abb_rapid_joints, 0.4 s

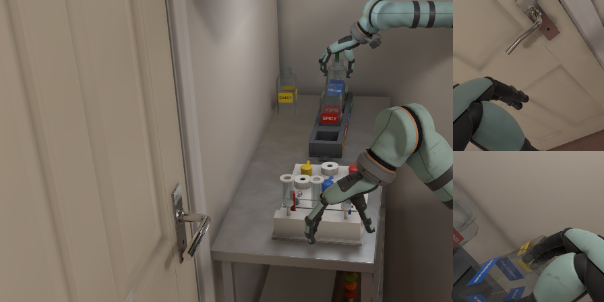R joints -22 65 24 108 70 -65 37, 360 -571 148, 7 -10 -99, 96 -26 10, 49, tips 12 8 105, 18 70 105, 3 70 105. L joints 27 27 1 114 65 -126 64, 490 291 191, 0 1 -100, -100 -9 0, 81, tips 13 10 103, 18 -89 104, 3 -89 105. Torso joints 339. Base. Camera 649 1265 828, 2 -90 -44, -100 2 -7
T_ROB_R: MoveAbsJ [-21.9,65.1,23.6,108.0,69.7,-65.3,37.3], vmax, fine, tool0;
T_ROB_R: g_MoveTo 49.1;
T_ROB_R: Set_thumb [12.4,8.3,104.7];
T_ROB_R: Set_index [17.7,69.6,105.5];
T_ROB_R: Set_middle [3.3,70.4,105.5];
T_ROB_L: MoveAbsJ [27.5,27.4,1.5,114.3,65.5,-126.4,64.4], vmax, fine, tool0;
T_ROB_L: g_MoveTo 80.6;
T_ROB_L: Set_thumb [12.8,10.3,103.3];
T_ROB_L: Set_index [17.8,-89.0,104.3];
T_ROB_L: Set_middle [3.4,-89.5,105.3];
Set_torso [339.3];
Set_base [0.0,0.0,0.0];

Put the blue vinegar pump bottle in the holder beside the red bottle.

T_ROB_R: MoveAbsJ [-20.2,66.2,20.7,107.2,68.9,-67.1,38.8], vmax, fine, tool0;
T_ROB_R: g_MoveTo 34.5;
T_ROB_R: Set_thumb [14.4,30.3,100.7];
T_ROB_R: Set_index [16.9,55.1,104.2];
T_ROB_R: Set_middle [3.4,63.2,104.4];
T_ROB_L: MoveAbsJ [27.5,27.4,1.4,114.1,65.4,-126.2,64.2], vmax, fine, tool0;
